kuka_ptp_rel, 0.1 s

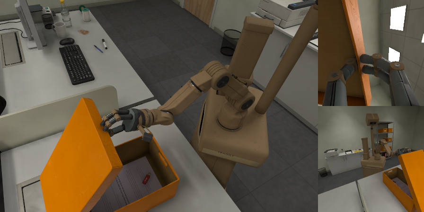R joints 49 39 94 14 -76 27, 445 -395 463, 70 -61 37, -27 25 93, 0, tips 0 -20 125, 10 -9 110, -10 -8 110. Torso joints 450. Camera 765 -175 928, -68 -15 -72, -27 96 6

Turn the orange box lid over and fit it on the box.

PTP_REL {A1 -1.08, A2 0.43, A3 -0.66, A4 2.01, A5 0.27, A6 -1.80}
